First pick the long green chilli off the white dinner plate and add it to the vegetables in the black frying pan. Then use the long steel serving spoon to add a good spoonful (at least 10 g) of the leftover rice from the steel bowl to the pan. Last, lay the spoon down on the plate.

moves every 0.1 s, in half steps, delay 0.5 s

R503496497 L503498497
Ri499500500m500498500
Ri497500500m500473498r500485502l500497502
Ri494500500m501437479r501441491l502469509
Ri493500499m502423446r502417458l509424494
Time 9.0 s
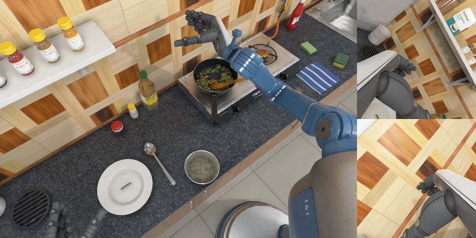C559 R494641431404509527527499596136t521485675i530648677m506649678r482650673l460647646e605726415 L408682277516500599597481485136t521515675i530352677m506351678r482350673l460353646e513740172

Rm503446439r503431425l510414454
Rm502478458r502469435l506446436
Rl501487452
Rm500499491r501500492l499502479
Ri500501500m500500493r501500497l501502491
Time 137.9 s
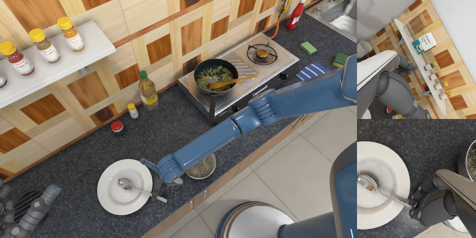C559 R456769307457571445529569567001t521554676i533576679m508576677r486562579l469560572e572684369 L408612276515500599597481485136t521515675i530352677m506351678r482350673l460353646e513670172

Rt500502500i500500501r500499504l500500504
Ri500498500r500500503l501500502
Rm500501500l501500502
Ri500499500r500500503l501500502
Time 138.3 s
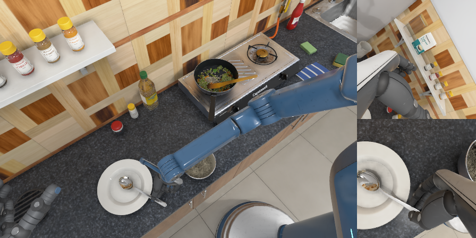C559 R456769307457571445529569567019t521545676i533586677m508584678r486558585l469557577e572684369 L408612276516500599597481485136t521515675i530352677m506351678r482350673l460353646e513670172

Rr500500503l500500502
Rl500499502
Rt500499500i500501500m500502500r500499502
R508490510
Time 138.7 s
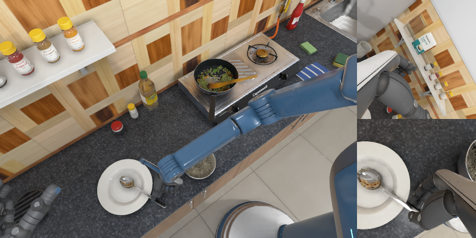C559 R456769307457571445529569567017t521547676i534586678m509585678r486558590l469556582e572684369 L408612276516500599597481485136t521515675i530352677m506351678r482350673l460353646e513670172

R515480523m500501500
R522460527
R529438522t500499500i500502500m500501500
R537418516t500495500i500505500m500505500e517484544
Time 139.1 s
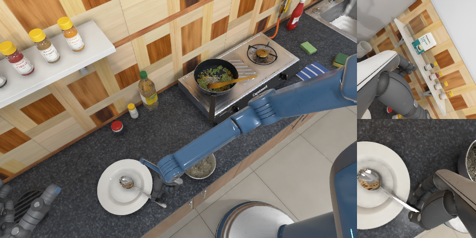C559 R456769307457571445529569567018t521547676i534586678m509586678r486557593l469555585e572684369 L408612276516500599597481485136t521515675i530352677m506351678r482350673l460353646e513670172

R541406509498500499500t500492500i500508500m500508500e515482543
R545404502t500490500i500510500m500510500e515484537
R547406494t500489500i500511500m500510500e514486531
R546414490i500507500e510488523
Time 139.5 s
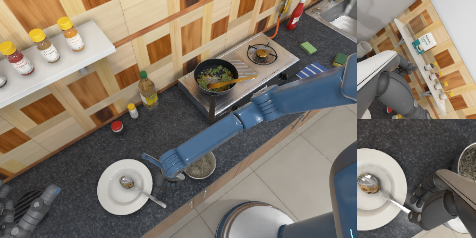C559 R460761312457572445529569567020t521546676i534587678m509587678r486557594l469555585e577683375 L408612276516500599597481485136t521515675i530352677m506351678r482350673l460353646e513670172

R542422489e505488518
R534440490
R523458492
R514478495
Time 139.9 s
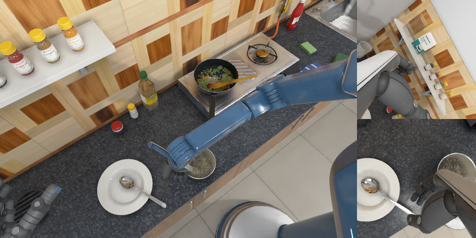C559 R468743313456572446529569567039t521537676i534597678m509597678r486557594l469555585e581680383 L408612277516500599597481485136t521515675i530352677m506351678r482350673l460353646e513670172

hold
hold
hold
hold
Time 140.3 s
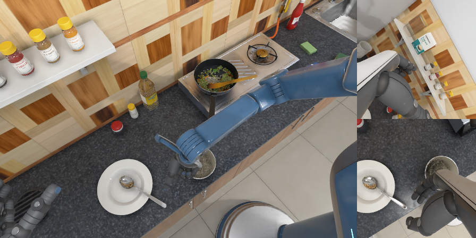C559 R477727312456572445529569567050t521531676i534602678m509602678r486557594l469555585e584678388 L408612277516500599597481485136t521515675i530352677m506351678r482350673l460353646e513670172

R502498499
hold
hold
R502498499
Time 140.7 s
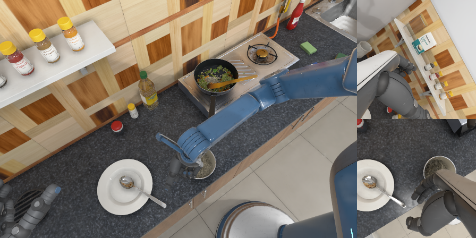C559 R477727311457571445529569566050t521531676i534602678m509602678r486557594l469555585e584678388 L408612277516500599597481485136t521515675i530352677m506351678r482350673l460353646e513670173

hold
hold
hold
hold
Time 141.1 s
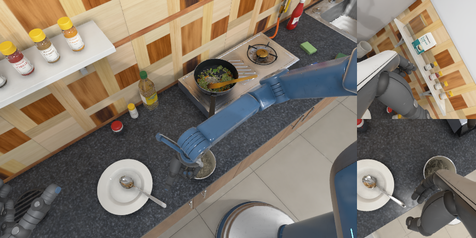C559 R477727311457571445529569566050t521531676i534602678m509602678r486557594l469555585e584678388 L408612277516500599597481485136t521515675i530352677m506351678r482350673l460353646e513670172

hold
hold
hold
hold
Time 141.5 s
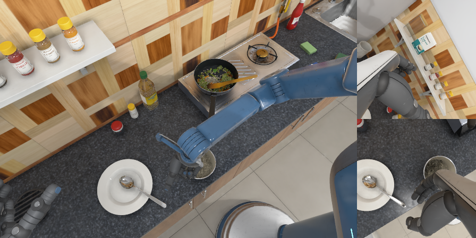C559 R477727311457571445529569566050t521531676i534602678m509602678r486557594l469555585e584678388 L408612277515500599597481485136t521515675i530352677m506351678r482350673l460353646e513670172

done
